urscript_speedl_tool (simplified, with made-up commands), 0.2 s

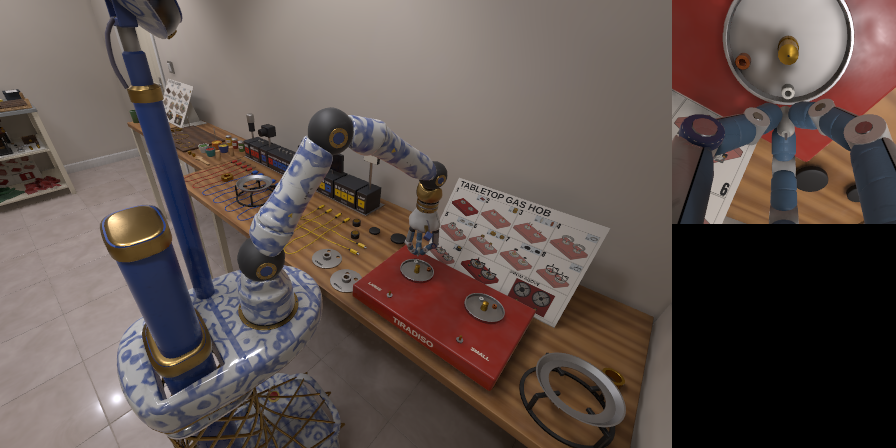R 263 615 782, 1 100 1, -79 1 61, 7, tips 0 -10 146, 11 6 146, -10 6 146. Base. Camera 731, 1 56 83, 100 -1 0

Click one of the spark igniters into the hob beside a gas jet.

speedl(in_tool([0.002, 0.004, 0.001, 0.00, 0.00, 0.00]), a=5)
rq_move(255)
set_thumb([0.000, 0.000, 0.000])
set_index([0.000, 0.000, 0.000])
set_middle([0.000, 0.000, 0.000])
set_base([0.000, 0.000, 0.00])
